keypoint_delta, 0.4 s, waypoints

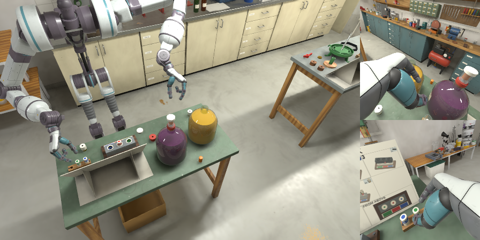R -619 1092 716, 63 76 -18, -27 -1 -96, 22, tips 21 29 153, 22 88 155, 9 54 93. L -14 880 1003, -13 74 -65, -98 1 20, 23, tips 21 -27 154, 22 -88 155, 8 -54 93. Base. Camera 1185, 1 74 68, 100 -1 0

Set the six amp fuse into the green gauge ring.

R516538485501499504499499496t500500500i500500500m500500500 L500500500496500500505500499t500500500i500500500m500500500 B500500500
